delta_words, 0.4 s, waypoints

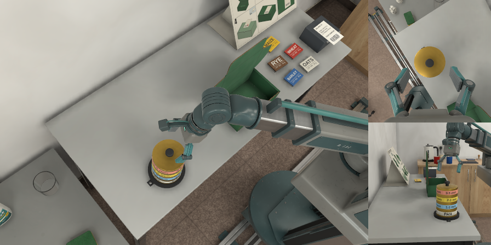R 68 906 372, -36 93 -9, -24 0 97, 88. Camera 1135, 9 89 44, 99 -10 0

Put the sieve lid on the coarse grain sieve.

R right 26 up 47 away 6 tipaway 0 open 7
